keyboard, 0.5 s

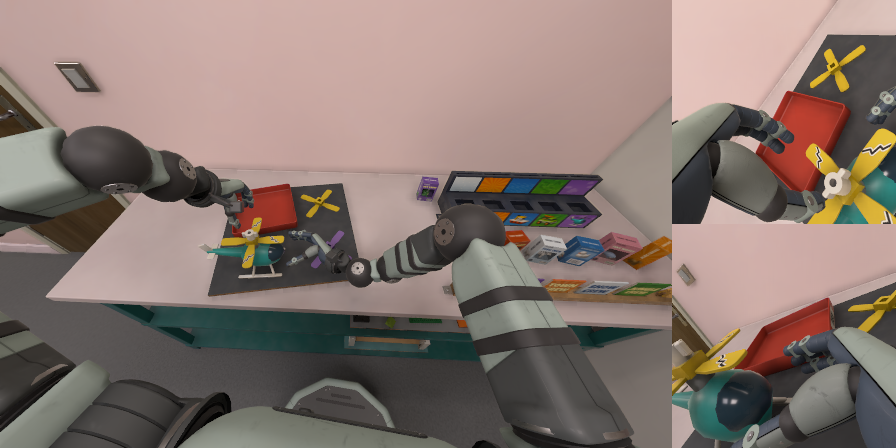R -122 506 350, -98 18 -7, -7 1 100, 81, tips 13 -10 103, 18 89 104, 3 90 105, -11 90 102. L -211 368 349, 0 100 1, -11 1 -99, 49, tips 13 -9 105, 20 -70 106, 5 -71 105, -9 -34 55. Base. Head 8 49. Camera 592, 0 76 65, 100 0 0

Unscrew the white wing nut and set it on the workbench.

R> a48 f8 s1 L> a2 f12 e53
